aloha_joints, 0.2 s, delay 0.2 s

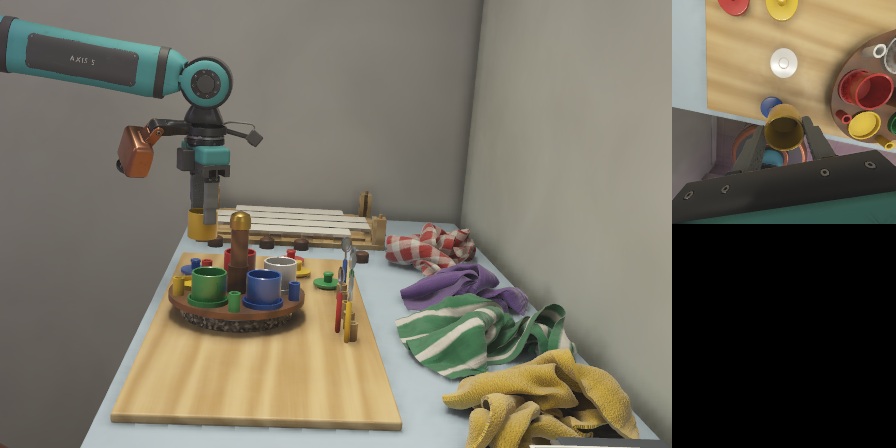R joints -6 -6 103 1 83 155, 591 55 128, 0 1 -100, 50 -87 -1, 49. Camera 797 -1296 428, 2 98 -22, 100 0 7
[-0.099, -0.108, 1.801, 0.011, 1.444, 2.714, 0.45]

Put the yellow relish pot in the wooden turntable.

[0.114, -0.097, 1.778, 0.003, 1.460, 2.504, 0.36]
